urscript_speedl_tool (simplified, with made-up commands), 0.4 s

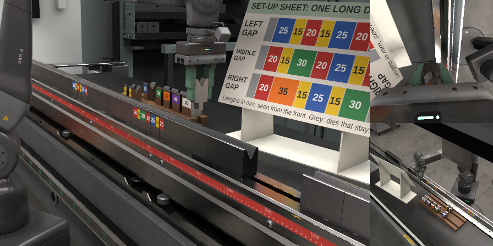R 39 210 1067, 0 100 1, -83 0 -56, 36. Base. Camera 339, 1 25 97, 100 -3 0

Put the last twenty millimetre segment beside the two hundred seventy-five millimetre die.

speedl(in_tool([0.227, 0.051, 0.000, 0.00, 0.00, 0.00]), a=5)
rq_move(255)
set_base([0.000, 0.000, 0.000])
